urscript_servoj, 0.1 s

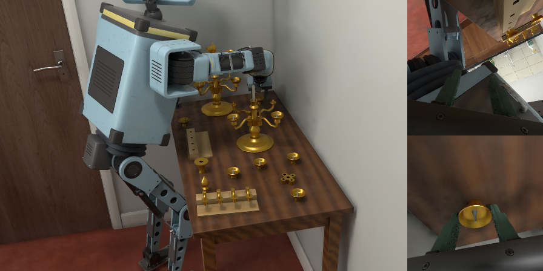R joints 104 2 -115 53 -78 46 -10, 615 16 30, 16 27 -95, -86 51 0, 49. L joints 5 21 -27 133 81 -96 64, 113 27 107, -56 -76 -33, 49 -62 62, 45. Torso joints 432. Base. Camera -709 -1627 1055, 45 74 -50, 83 -55 -8
servoj([1.8226, 0.0349, -2.0110, 0.9184, -1.3642, 0.8078, -0.1807]) # right
rq_move(142) # right
servoj([0.0851, 0.3587, -0.4746, 2.3155, 1.4086, -1.6777, 1.1213]) # left
rq_move(152) # left
set_torso([0.432])
set_base([0.000, 0.000, 0.0000])

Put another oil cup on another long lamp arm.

servoj([1.8517, 0.0542, -2.0077, 0.9622, -1.3645, 0.8192, -0.1686]) # right
rq_move(165) # right
